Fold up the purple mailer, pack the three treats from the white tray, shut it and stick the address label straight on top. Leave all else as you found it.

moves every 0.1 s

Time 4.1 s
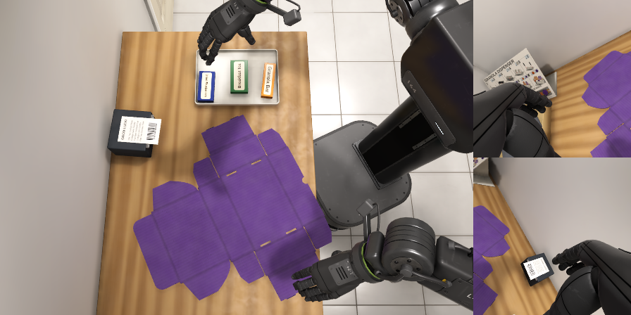C575 R497666353500600500410500457081t513490603i518589604m503590605r489590602l476588586e558622428 L540681247500600500590500543081t513510603i518411604m503410605r489410602l476412586e631638226

hold
hold
hold
hold
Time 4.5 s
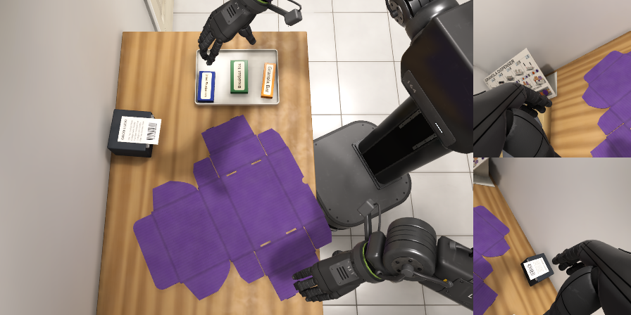C575 R497666353500600500410500457081t513490603i518589604m503590605r489590602l476588586e559622428 L540681247500600500590500543081t513510603i518411604m503410605r489410602l476412586e631638226

hold
hold
Lm500503500
Li498500500m500520498r500513501l500504502
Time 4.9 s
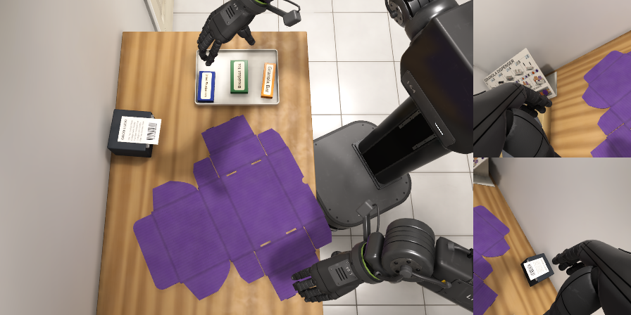C575 R497666353500600500410500457081t513490603i518589604m503590605r489590602l476588586e558622428 L540682247500600500590500543081t513510603i518411604m503411605r489410602l476412586e631638226

Li496500500m501543484r500537494l502524506
Li496500500m502547463r502553471l505549493
Li497500500m501531462r502542456l506551470
Lm501512475l504531460
